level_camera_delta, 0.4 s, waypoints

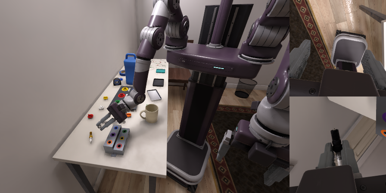R -216 453 425, -78 42 -47, 60 73 -33, 17. L 247 340 175, 0 100 0, -82 0 58, 94. Base. Camera 589, -1 56 83, 100 2 0

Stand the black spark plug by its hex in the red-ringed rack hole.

R547501462443530483483 L500500500500500500500 B500500500
